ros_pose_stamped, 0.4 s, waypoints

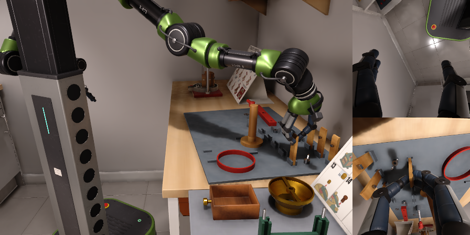R 52 -893 982, 12 13 -98, -59 81 3, 5, tips 0 -11 146, 12 11 147, -12 11 147. L 190 220 886, 30 0 -95, -95 0 -30, 126, tips 0 75 145, 12 -74 147, -12 -74 147. Base. Camera -754 -962 1339, 80 49 -36, 51 -86 -4
right_pose: {position: {x: 0.0517, y: -0.8927, z: 0.9822}, orientation: {x: -0.308, y: 0.947, z: 0.042, w: 0.078}}
right_gripper: {position: 0.0046}
right_thumb: {thumb_x: 0.0000, thumb_y: -0.0107, thumb_z: 0.1455}
right_index: {index_x: 0.0115, index_y: 0.0110, index_z: 0.1468}
right_middle: {middle_x: -0.0115, middle_y: 0.0110, middle_z: 0.1465}
left_pose: {position: {x: 0.1898, y: 0.2198, z: 0.8855}, orientation: {x: -0.698, y: 0.700, z: -0.106, w: 0.108}}
left_gripper: {position: 0.1261}
left_thumb: {thumb_x: 0.0000, thumb_y: 0.0751, thumb_z: 0.1454}
left_index: {index_x: 0.0115, index_y: -0.0740, index_z: 0.1466}
left_middle: {middle_x: -0.0115, middle_y: -0.0740, middle_z: 0.1466}
base: {forward: 0.0000, left: 0.0000, turn_left: 0.000}

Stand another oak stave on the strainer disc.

right_pose: {position: {x: 0.0553, y: -0.8916, z: 0.9961}, orientation: {x: -0.314, y: 0.945, z: 0.049, w: 0.073}}
right_gripper: {position: 0.0000}
right_thumb: {thumb_x: 0.0000, thumb_y: -0.0002, thumb_z: 0.1400}
right_index: {index_x: 0.0115, index_y: 0.0021, index_z: 0.1431}
right_middle: {middle_x: -0.0115, middle_y: 0.0032, middle_z: 0.1429}
left_pose: {position: {x: 0.1899, y: 0.2198, z: 0.8855}, orientation: {x: -0.698, y: 0.700, z: -0.106, w: 0.108}}
left_index: {index_x: 0.0115, index_y: -0.0741, index_z: 0.1465}
left_middle: {middle_x: -0.0115, middle_y: -0.0741, middle_z: 0.1465}
base: {forward: 0.0001, left: 0.0000, turn_left: 0.000}
